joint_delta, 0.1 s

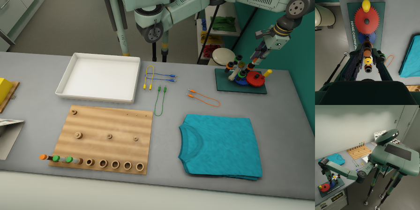R joints -98 105 77 83 75 104 126, 550 444 187, 1 -1 -100, 90 -43 2, 23. Torso joints 618. Base. Camera 875 -183 720, -42 14 -90, 33 95 0

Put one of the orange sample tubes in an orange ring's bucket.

R500500500500500500500508 B500500500
